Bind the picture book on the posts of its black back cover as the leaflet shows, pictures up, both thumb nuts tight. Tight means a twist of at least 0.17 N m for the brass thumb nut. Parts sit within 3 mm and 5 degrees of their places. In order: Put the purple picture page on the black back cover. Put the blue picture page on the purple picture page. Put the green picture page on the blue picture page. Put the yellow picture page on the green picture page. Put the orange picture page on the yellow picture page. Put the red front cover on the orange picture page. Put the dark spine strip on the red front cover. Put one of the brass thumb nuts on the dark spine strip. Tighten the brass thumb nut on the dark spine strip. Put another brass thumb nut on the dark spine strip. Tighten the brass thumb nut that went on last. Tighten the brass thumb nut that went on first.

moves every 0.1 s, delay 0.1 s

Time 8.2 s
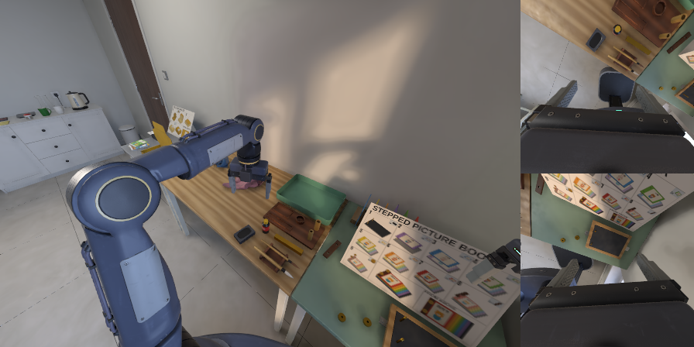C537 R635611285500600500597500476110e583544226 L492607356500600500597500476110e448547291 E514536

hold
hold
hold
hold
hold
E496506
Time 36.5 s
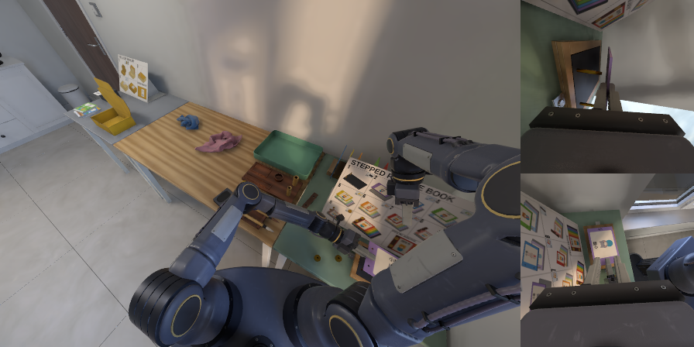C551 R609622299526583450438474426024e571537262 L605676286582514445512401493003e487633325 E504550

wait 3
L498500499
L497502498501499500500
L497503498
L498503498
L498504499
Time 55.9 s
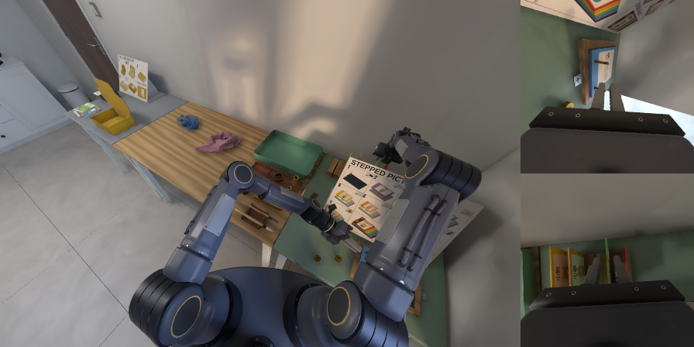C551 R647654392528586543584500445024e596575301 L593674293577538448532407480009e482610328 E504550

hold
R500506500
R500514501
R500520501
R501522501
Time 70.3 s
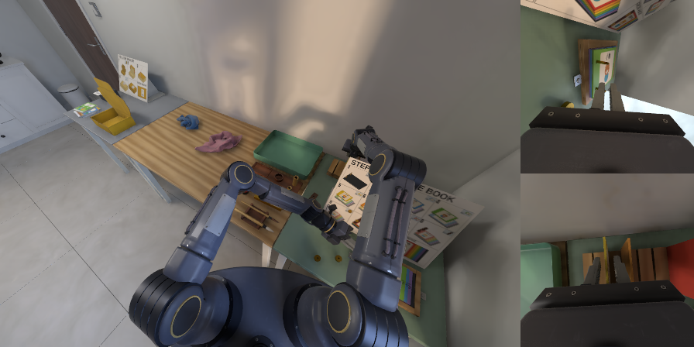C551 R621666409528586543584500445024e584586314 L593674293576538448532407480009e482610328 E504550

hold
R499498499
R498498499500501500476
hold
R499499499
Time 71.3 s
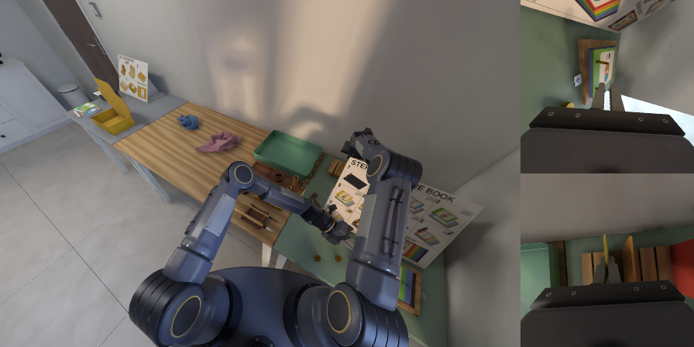C551 R621667409528586543583500445003e584586314 L593674293576538448532407480009e482610328 E504550

R499489499 L497496501502501497511
R499479499 L495493504504502495500
R498470499 L494491506505502493500
R498465498 L493489507506503492500
R498452497 L491486509509504490500
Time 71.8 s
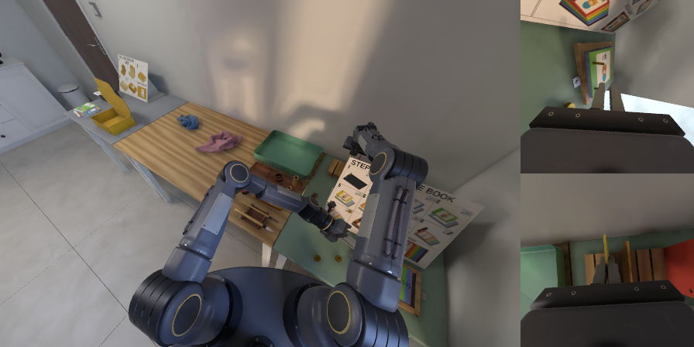C551 R621656409528586543583500445003e584581312 L591671295578534448522406472020e478611330 E504550

R497442495 L489483512511505487500
R494439489 L487482512512505485500
R493439482499502500500 L487480514513505484500
R496439475499507499500 L487478515513506483500
R501442471498511499500 L486479514513506484500
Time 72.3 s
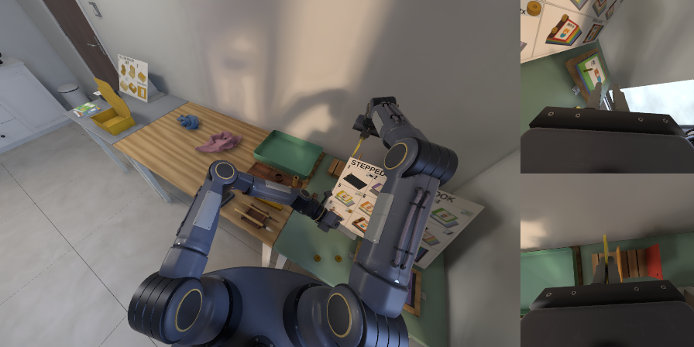C551 R619623402531586541581499441003e580564303 L585661303581524446492414450020e466615333 E504550

R503444470497513500500 L486480514514506484500
R504443468497514500500 L486479514514506483500
R503444467497515499500 L486479514513506483500
R501450464497516499500 L486479514513506484500
R496465453497519499500 L486480514513505484500
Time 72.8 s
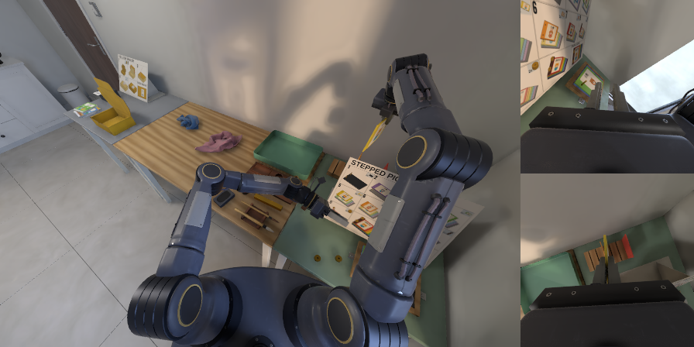C551 R621594385540587527562496422003e576554294 L578650311580513442462437433020e457619334 E504550

R491479441496523499500e492475468 L486480513513505484500
R488490435495525499500e493476465 L486481511512506485500
R486498434495526499500 L488483511511505487500
R484503433495527500500 L491486509509504489500
R483508434495527500500 L493489507506503491500
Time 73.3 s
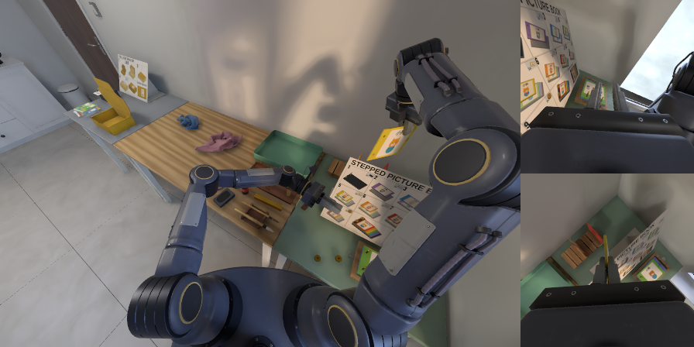C551 R615589351548588500521489403003e572541274 L571640318577505437442465427020e453621334 E504550

R483521441495527499500 L494492505505502493500
R482535448495526499500 L495494504504502495500
R481544450494526500500 L497495502
R480546452495525500500 L499498500501500499500
R480545455496524500500 L499499499
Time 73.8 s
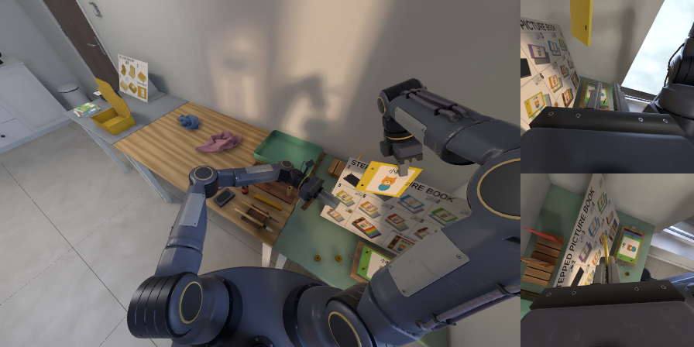C551 R605608322542586470473480406003e572538264 L570638321576503435437474426020e452622334 E504550

R480544456496524500500
R482542459496522500500
R484535465497519500500
R488525474498514500500
R491516483498509500500
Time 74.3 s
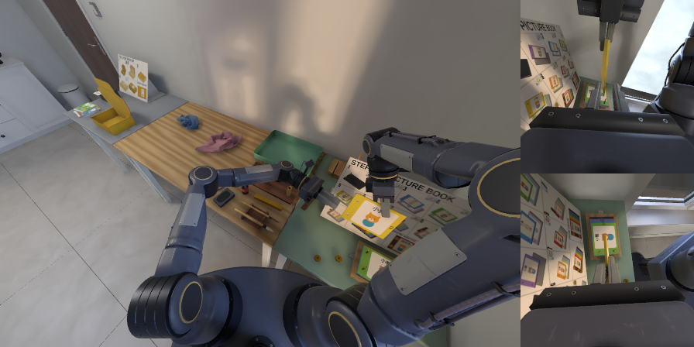C551 R597629303527583452441475423003e572538265 L570638321576503435438474426020e452622334 E504550

R495507492499504500500
R498502497
hold
hold
hold
L505500493
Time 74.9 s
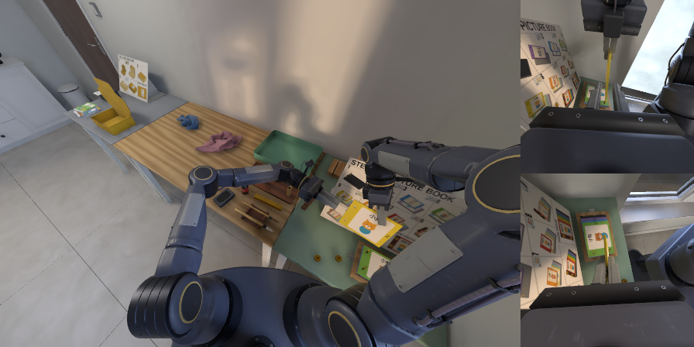C551 R596631301526583450438474426003e572538266 L570638321576503435438474426020e452622334 E504550

L512500487
L517500483500499500500
L518500481
L516501483
L513501487
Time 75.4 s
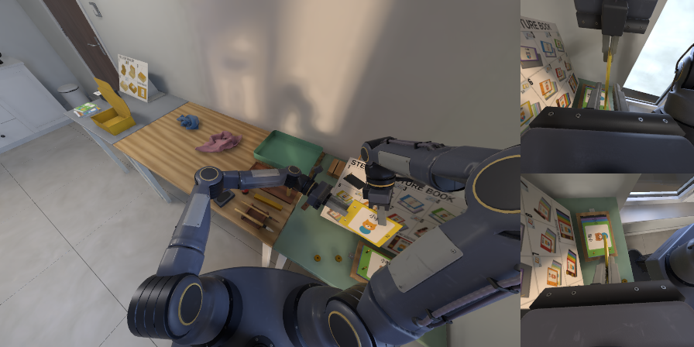C551 R596631301526583450438474426003e572538266 L578639312576503435438474426020e458623334 E504550

L506500493499499500500
hold
L499499499
L499499499501500500480
hold
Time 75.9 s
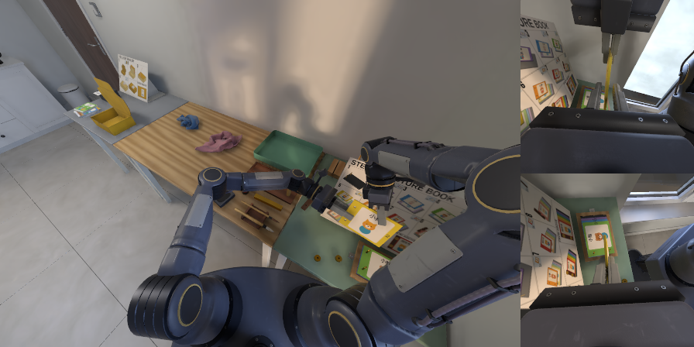C551 R596631301526583450438474426003e572538266 L580639311577503436439474426020e459623334 E504550

hold
hold
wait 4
R499499499500501500511
hold
hold
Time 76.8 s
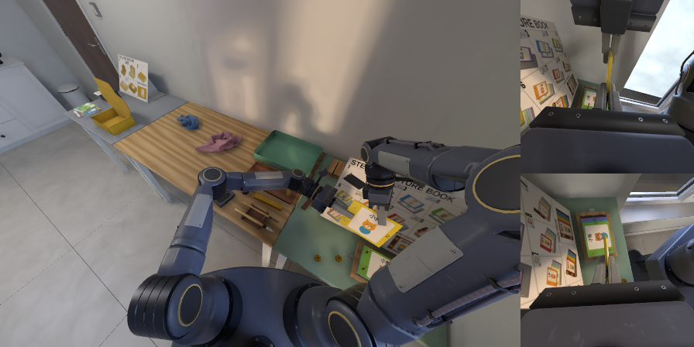C551 R596631301525583450438474426004e572538266 L580639311577503436439474426003e459623334 E504550

hold
R500497499500500499510 L498504498
R500494500 L497513496
R500492501 L499523492496499502500
R500492501 L504529487490498508500
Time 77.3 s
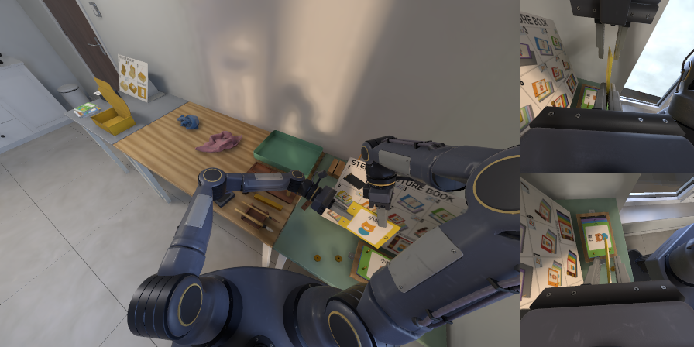C551 R596629301526582450438474426024e572538265 L580643310577503436439473426003e459627333 E504550

R501492500 L512529483483497514500
R503492499 L520524479477496520500
R507492498 L524521477474495524500
R512492496 L525520477473495524500
R517492495 L525520477472494524500
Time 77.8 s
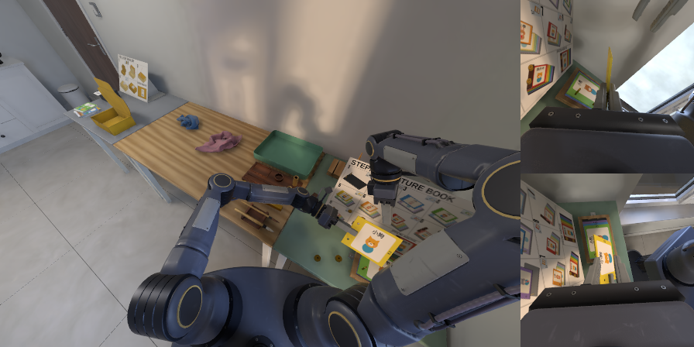C551 R599625301526583450438474426024e573538263 L589657299580505440461429442003e470630332 E504550

R520492494 L525520477472494524500
R518493494 L523519478474495523500
R512495496 L521517480477496521500
R506497497 L516515485481496517500
R502498498 L510516489487497511500
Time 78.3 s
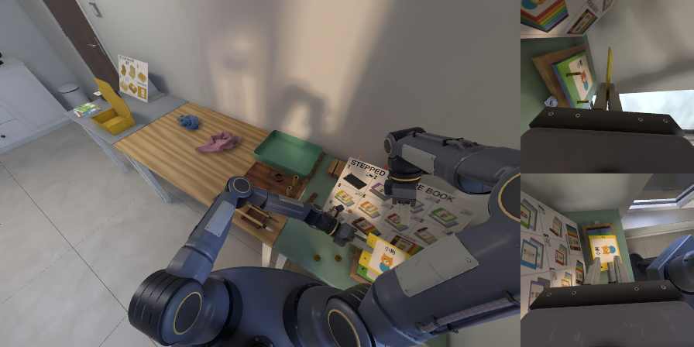C551 R608622299526583450438474426024e575538261 L602668288582512443503401484003e484629327 E504550

L505516494493499505500
L501516497498500502500
L499512498
L499504500
hold
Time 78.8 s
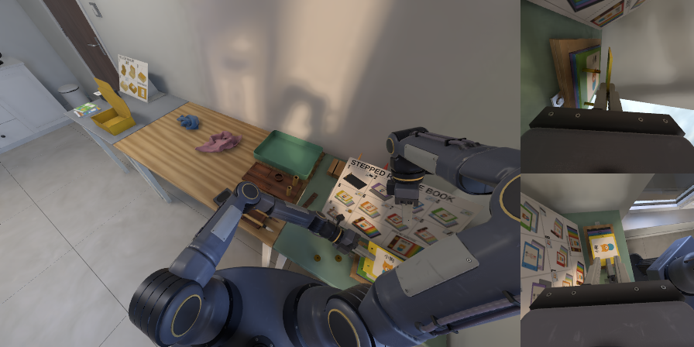C551 R608622299526582450438474426024e575538261 L605676286582514444511401493003e487633325 E504550

L499499499
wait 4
L499500499
L499501498499500500500
L498502498
L498503498
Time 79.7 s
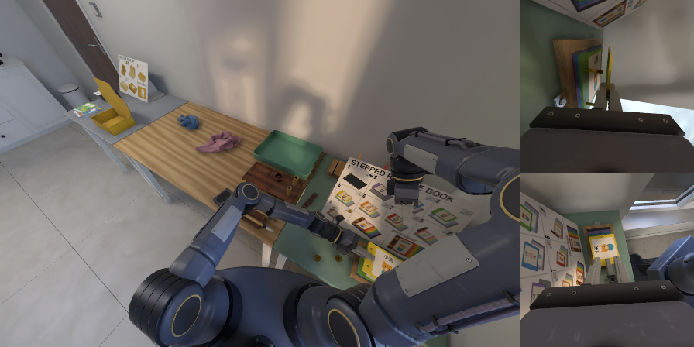C551 R608622299526582450438474426024e575538261 L605677286582513444512401493003e487634325 E504550

L499504499
L500504499
L499504499
L499503499
L499502500
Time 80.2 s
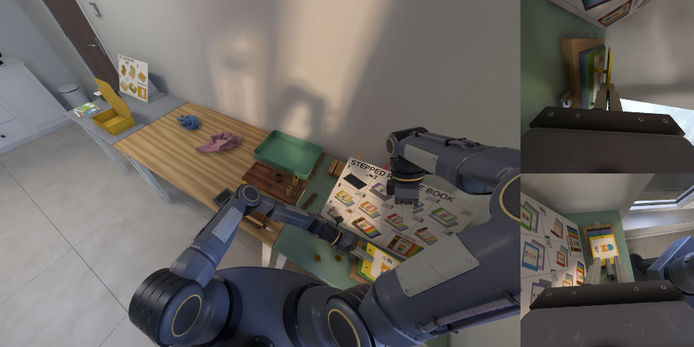C551 R608622299526582450438474426024e575538261 L604680285582513444512401493003e487636324 E504550

L499501499
hold
hold
hold
R502498506501496500500 L499498499500500500510
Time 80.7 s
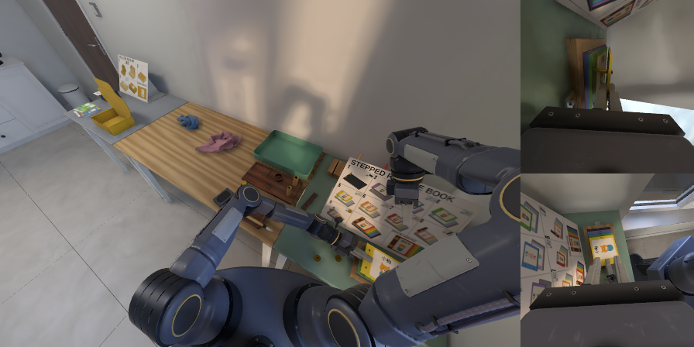C551 R608622299526582450438474426024e575538261 L604680285582513444512401493003e487636324 E504550

R506497514502490500500 L499498499500500500506
R510496524504482500500
R514495533505475501500
R518493542505470501500
R521493549506466501500 L499500500501500500500
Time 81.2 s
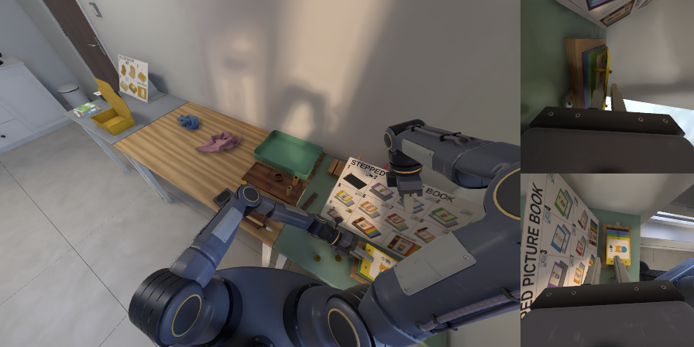C551 R615620315540586468471479407024e575538263 L604680285582513444512401493009e487636324 E504550

R520493549507465501500 L497501502502500503500
R519492552507463500500 L495502503504499506500
R517492557507463500500 L494503504505499507500
R515494562507464501500 L493502505505500506500
R512496566507467501500 L490501507503500504500
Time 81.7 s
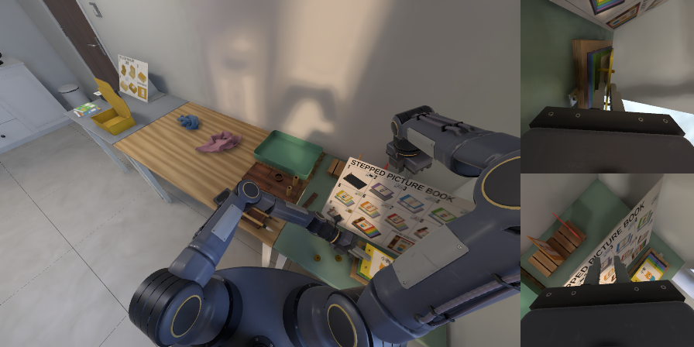C551 R626617345546588509536491407024e577540268 L602681288580525446521403487009e487628326 E504550

R509498570506469500500 L488500507
R505504569506473500500 L487499507
R504511567505476501500 L488496506501500501500
R504521564504481500500 L489490506503500503500
R503531560504486500500 L489485505504500505500
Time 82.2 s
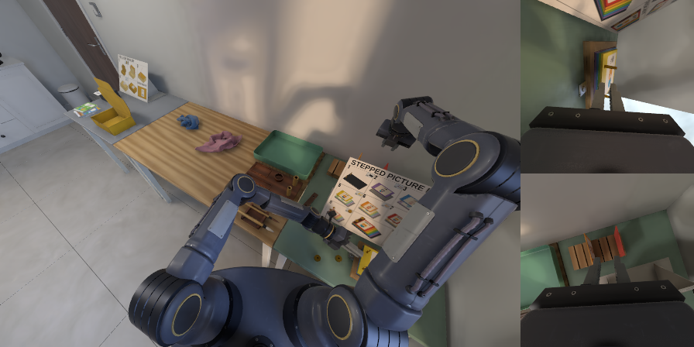C551 R630622383534587536576498435024e584553289 L596680292580529447525404484009e482622328 E504550

R501539555503489500500 L490484504504500506500
R500544546502492500500 L493485503503501506500
R499548529502495500500 L496491501
R500548513 L498497499
R499538504
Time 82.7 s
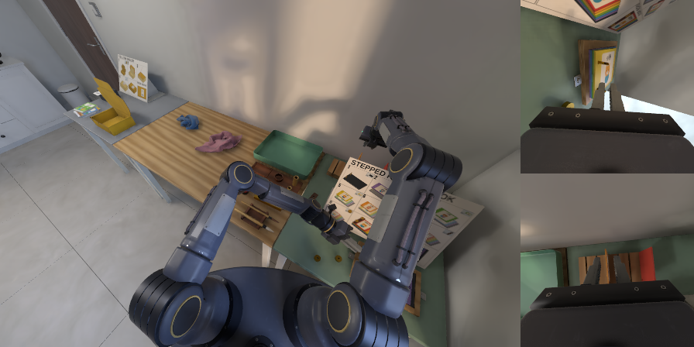C551 R630646403529586543584500445024e588575307 L593674293577537448532407480009e482610328 E504550

R498525500
R498512499
hold
hold
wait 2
R499506499
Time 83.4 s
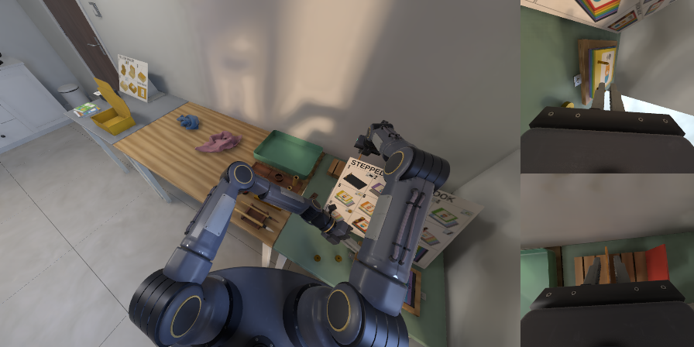C551 R630654404529586543583500445024e588578308 L593674293577537448532407480009e482610328 E504550

R499515499
R499522499
R499523499
R499520499
R499516499500499501500
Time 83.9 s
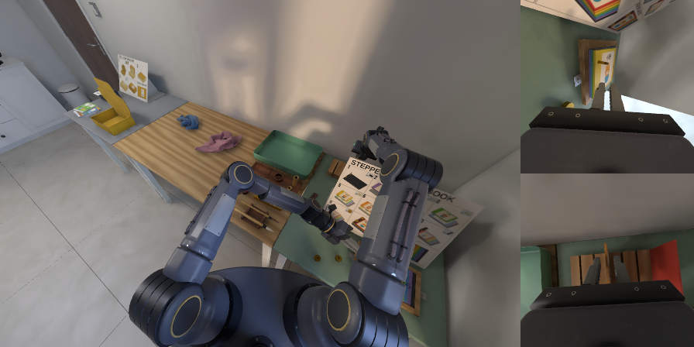C551 R630664404529586543583500445024e589583311 L593674293577537448532407480009e482610328 E504550

R499507499
R499501499500500500500
hold
R498499499500500500476
hold
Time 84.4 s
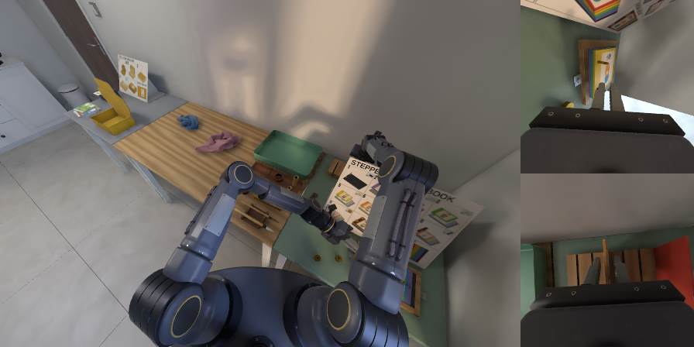C551 R630667404528586543584500445024e589584311 L593674293577537448532407480009e482610328 E504550

hold
R499498499
hold
hold
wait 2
R499488499 L497496502502501498511
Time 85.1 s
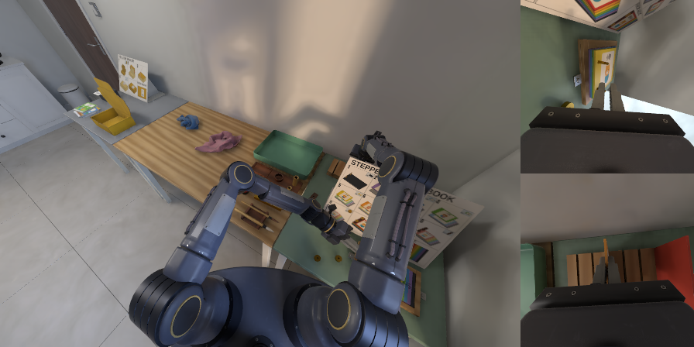C551 R630667404527586543584501445003e589584311 L593674293577537448532407480009e482610328 E504550

R499477499 L495492504505502495500
R499468499 L493489506507502492500
R498462498 L492488508508503490500
R497449497 L489484511510505487500
R496438494 L487480514513506485500
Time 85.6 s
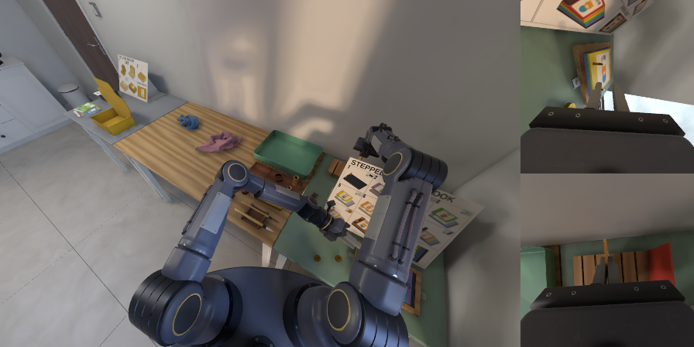C551 R630652403527586543584501445003e588575307 L590669297579533448518407468020e474612331 E504550

R493435486500502500500 L486478515514506484500
R492436479499505499500 L486478515514506483500e478506505
R493438474498509499500e489472480 L485478515515506482500e479506504
R496440471498512500500 L485477515515507482500
R497442469497514500500 L485477515514507482500
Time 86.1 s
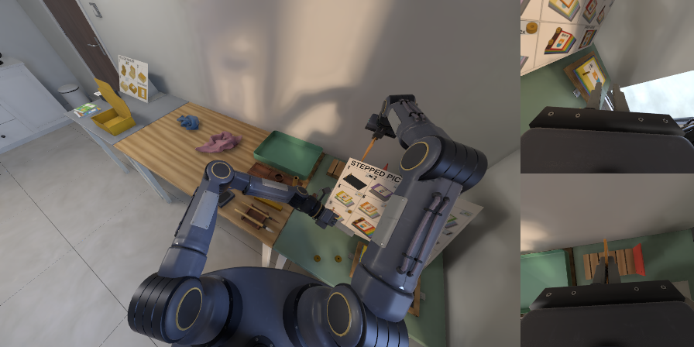C551 R627617394532586539578499438003e583558295 L583658306582521446484419444020e462615334 E504550

R497439467497515499500 L485477516515506482500
R493446463496517499500 L484478515514506482500
R491456455496521500500 L485478515514507483500
R485473444496525500500 L485479514514506483500
R480490435495528499500 L486479513513506484500
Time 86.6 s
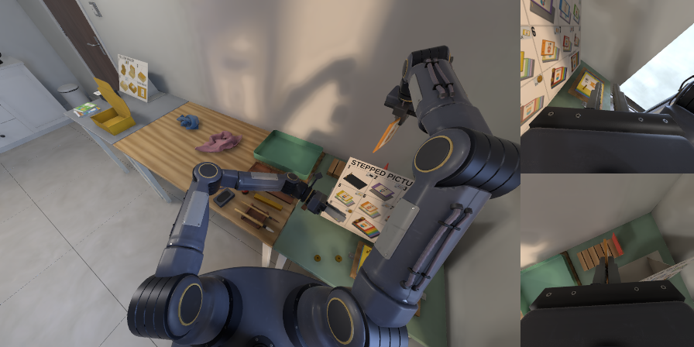C551 R624589373543588522553495415003e575546283 L575646315579510440453448429020e454619334 E504550

R477498432494529499500 L488483510510505487500
R477503433494530499500 L491488508508503490500
R477516437494530499500 L493490506506502492500
R477530442494529500500 L495492504505502494500
R476542447494528500500 L497496502
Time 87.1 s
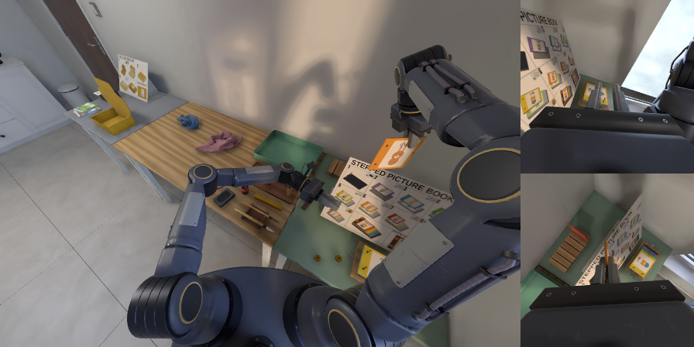C551 R612593338547587489502486401003e572538267 L570638320577504436439472426020e452620334 E504550

R476548451495527500500
R477549453495526499500 L499499499500500500500
R477548454495526499500
R477544458496524500500
R480538463496520500500
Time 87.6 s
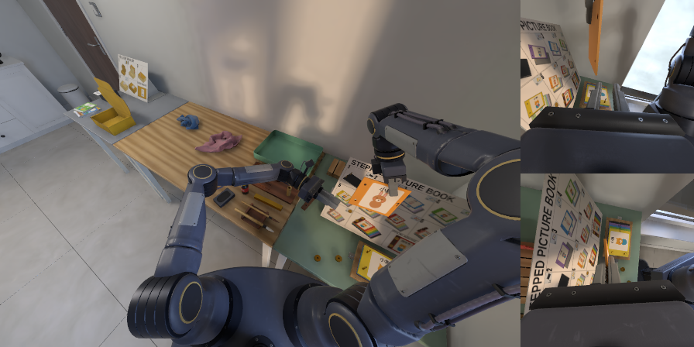C551 R600619312535584459454477414003e571537265 L569638320576504435438474426020e452620334 E504550

R485528472497515500500
R490517483499510500500
R495508491500505501500
hold
R499499499500500500500
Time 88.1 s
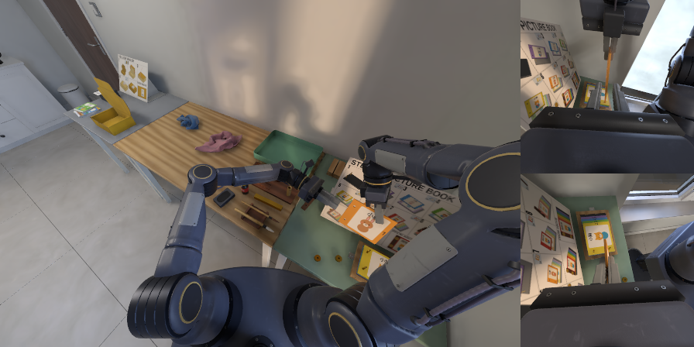C551 R594631302525583450438474426003e571538266 L570638320576504435438474426020e452620334 E504550

R499499500
hold
hold
hold
L505500494
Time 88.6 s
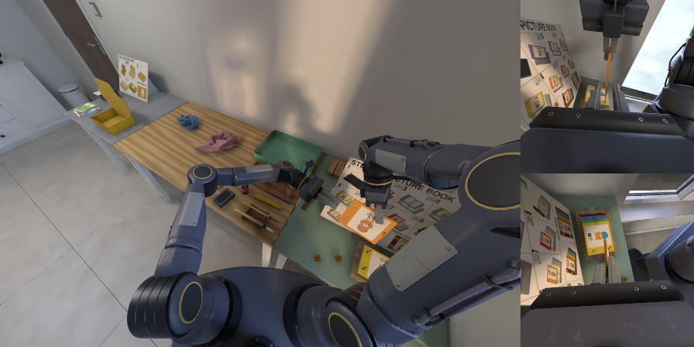C551 R594631302525583450438474426003e571538267 L570638320576504435438474426020e452620334 E504550

L512500489
L517500484500501499500
L518501482499501499500
L516501485
L512500488
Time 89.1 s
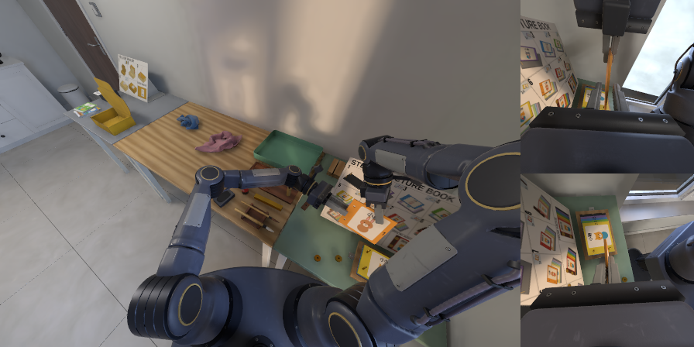C551 R594631302525583450438474426003e571538267 L578638313575502434437474427020e459622334 E504550

L506499493
hold
L499499499
L499499499500500500480
hold
hold
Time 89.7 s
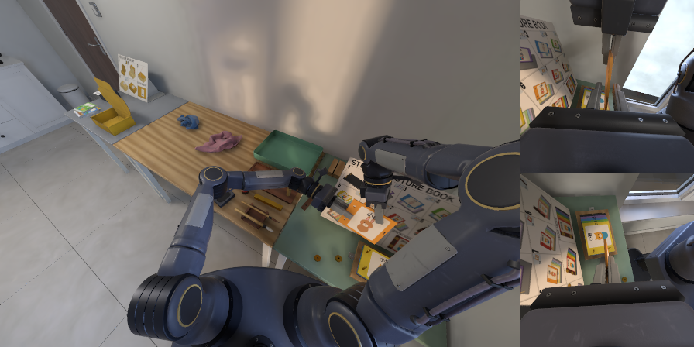C551 R594631302525583450438474426003e571538267 L580638311575502434437474427011e460622334 E504550

hold
hold
hold
R499499499500500500511
hold
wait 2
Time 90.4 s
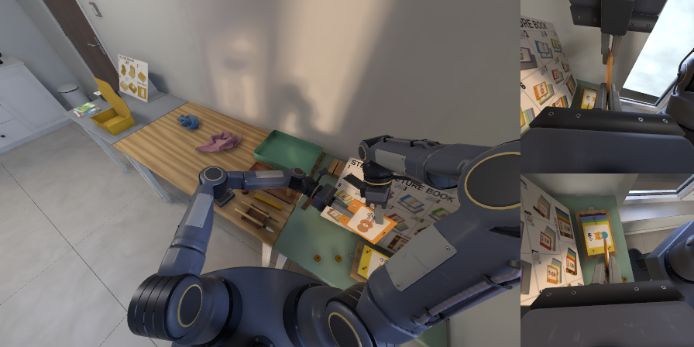C551 R594631302525583450438474426014e571538267 L580638311576503434437474427003e460622334 E504550

R499498499500500500510 L498504498
R500495500 L496514496
R500492500 L499523492497500503500
R500491500 L504529487491498508500
R502491500 L512529482484496514500
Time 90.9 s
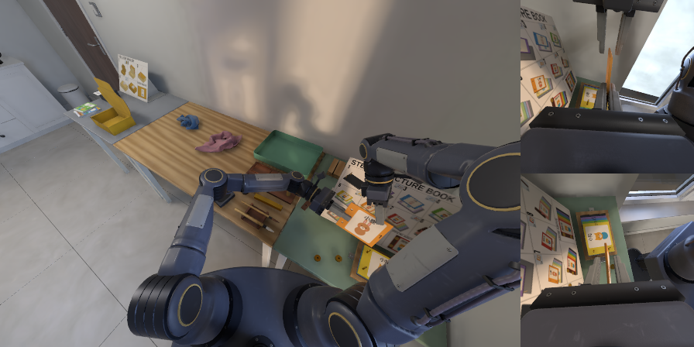C551 R595628302525583450437474426024e571538266 L580646309576503435439469427003e461627333 E504550

R504492499 L520525478477495520500
R509492497 L525522476473495524500
R515492495 L526521476472494525500
R519493493 L526520477473494525500
R522493492 L524520477473494524500
